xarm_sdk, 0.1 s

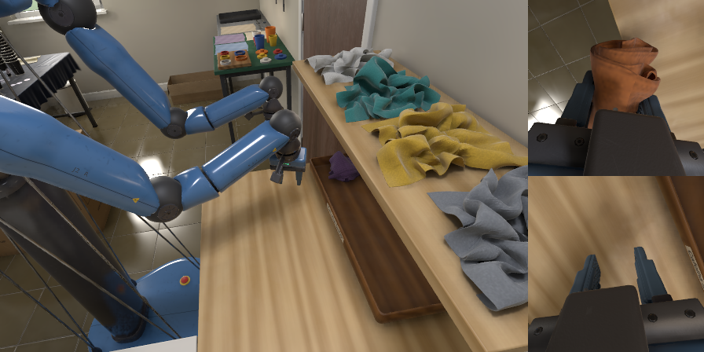R 562 50 103, 7 25 -97, 95 -31 -1, 44. L 554 262 71, 4 -3 -100, -50 -86 0, 49. Base. Camera 457 -588 668, 3 76 -65, 99 -11 -8
right.set_servo_cartesian([562.1, 50.1, 103.3, -179.6, -15.2, 72.1])
right.set_gripper_position(396)
left.set_servo_cartesian([554.1, 261.9, 71.1, 179.7, -2.7, -30.1])
left.set_gripper_position(440)
base.move(0.0, 0.0, 0.0)

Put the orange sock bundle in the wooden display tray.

right.set_servo_cartesian([561.4, 50.3, 104.1, -179.7, -15.2, 72.1])
left.set_servo_cartesian([553.4, 262.1, 71.7, 179.8, -2.7, -30.0])
left.set_gripper_position(439)
base.move(1.9, -1.0, 0.2)
